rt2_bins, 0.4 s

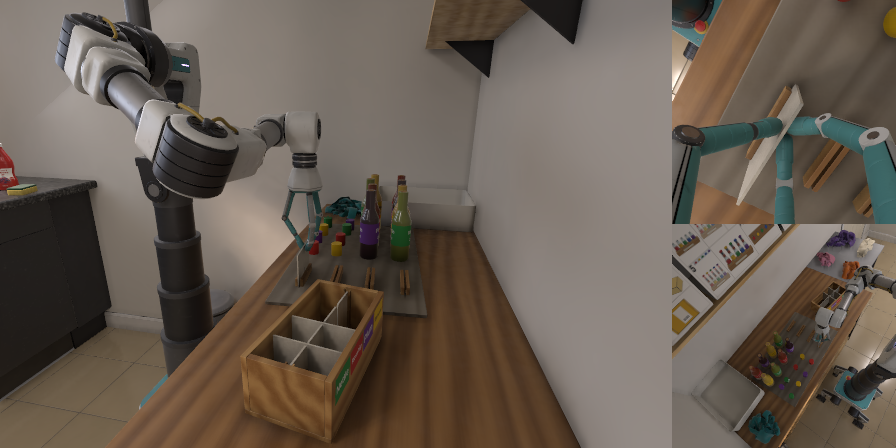R 380 -11 89, 0 0 -100, 100 6 0, 4, tips 0 -8 201, 7 5 201, -7 5 201. Base. Camera 634 -853 427, -20 93 -30, 98 21 1

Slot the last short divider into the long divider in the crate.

0 128 128 128 128 128 128 235 128 142 122 114 119 120 144 118 120 128 128 128
